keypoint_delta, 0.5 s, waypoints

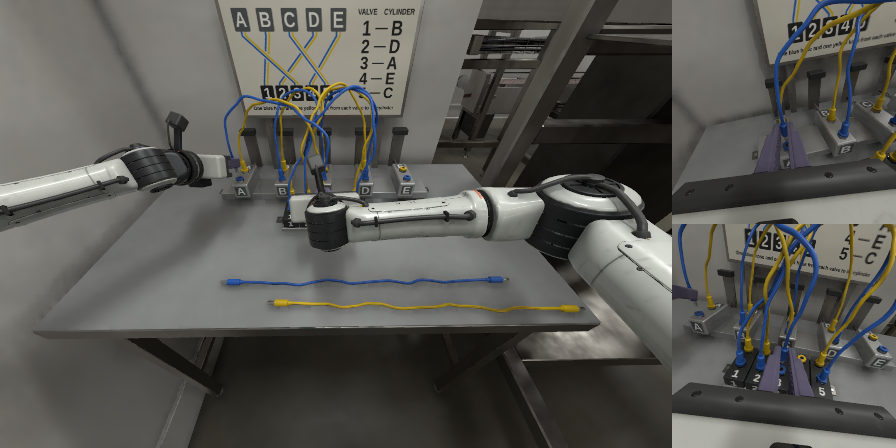R -34 331 471, -9 42 90, 100 0 10, 13. L -288 298 569, 9 42 90, 100 -1 -10, 13. Base. Head 0 43. Camera 438, 0 68 73, 100 0 0

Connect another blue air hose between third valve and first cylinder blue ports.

R500519500505500501495500500 L501518499494499501504499500 B500500500
